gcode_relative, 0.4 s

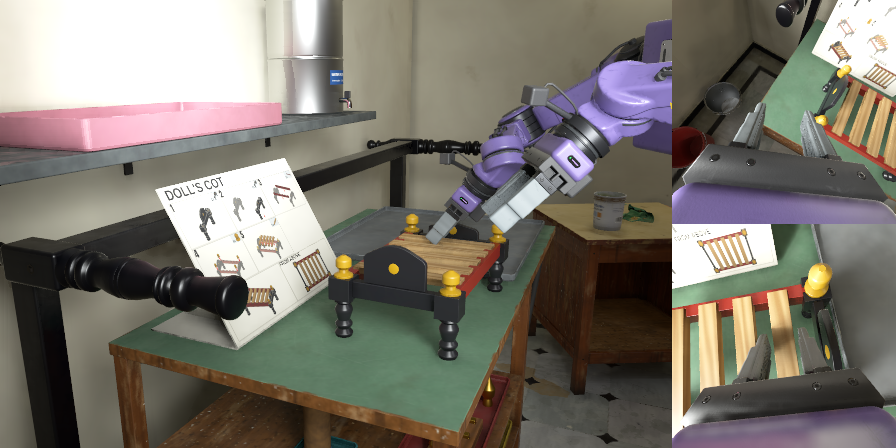R 525 -161 886, 52 -30 -80, -50 -87 1, 40. L 542 259 1027, 70 -10 -71, -14 -99 0, 50. Base. Camera 793 992 1204, -5 -97 -25, -100 5 -1

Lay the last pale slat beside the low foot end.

T1 G91 G1 X5.8 Y-28.7 Z74.4 A-0.9 B-2.2 C11.0 S47.8
